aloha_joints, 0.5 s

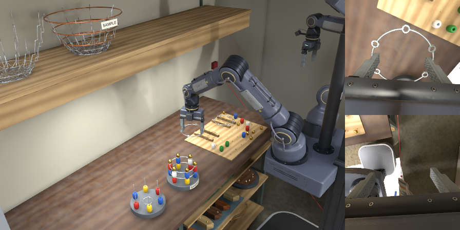R joints -17 -19 -22 102 -27 93 -6, 278 -376 377, 0 0 -100, 0 -100 0, 110. L joints 12 34 5 90 -27 56 -60, 517 304 147, 0 0 -100, -92 -40 0, 91. Torso joints 564. Base. Camera -429 1287 993, 65 -59 -48, -69 -73 -4
[0.217, 0.589, 0.085, 1.565, -0.474, 0.975, -1.042, 0.83, -0.301, -0.337, -0.391, 1.789, -0.476, 1.622, -0.109, 1.00, 0.564, 0.000, 0.000, 0.000]

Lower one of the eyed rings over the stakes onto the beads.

[0.458, 0.525, 0.031, 1.508, -0.399, 0.987, -1.193, 0.85, -0.301, -0.336, -0.390, 1.789, -0.476, 1.622, -0.109, 1.00, 0.564, 0.000, 0.000, 0.000]
